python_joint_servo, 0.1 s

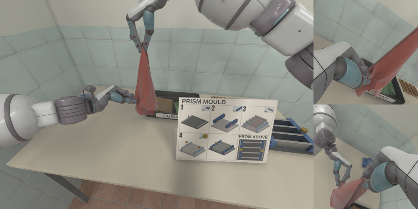R joints 122 21 -68 84 106 -80 -17, 712 111 451, -1 0 -100, 11 99 -1, 0, tips 19 53 153, 30 65 156, 5 63 154. L joints 103 75 -93 132 17 -30 140, 664 166 227, 31 -82 -48, -94 -35 -1, 0, tips 21 -51 154, 29 -65 155, 6 -60 153. Torso joints 461. Base. Head 6 40. Camera 211 8 588, 76 7 -64, 10 -100 0
right.servo_j([2.123, 0.369, -1.193, 1.466, 1.844, -1.389, -0.301])
right.gripper.move(0.000)
right.move_thumb(0.019, 0.053, 0.153)
right.move_index(0.030, 0.065, 0.156)
right.move_middle(0.005, 0.063, 0.154)
left.servo_j([1.800, 1.313, -1.623, 2.297, 0.300, -0.530, 2.445])
left.gripper.move(0.000)
left.move_thumb(0.021, -0.051, 0.154)
left.move_index(0.029, -0.065, 0.155)
left.move_middle(0.006, -0.060, 0.153)
torso.move(0.461)
base.move(0.000, 0.000, 0.000)
head.move(0.098, 0.699)

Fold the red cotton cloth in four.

right.servo_j([2.143, 0.397, -1.226, 1.506, 1.801, -1.343, -0.185])
right.move_thumb(0.025, 0.081, 0.141)
right.move_index(0.029, 0.045, 0.147)
right.move_middle(0.007, 0.055, 0.150)
left.servo_j([1.913, 1.333, -1.682, 2.275, 0.513, -0.524, 2.219])
left.move_thumb(0.025, -0.080, 0.141)
left.move_index(0.029, -0.043, 0.146)
left.move_middle(0.007, -0.055, 0.149)
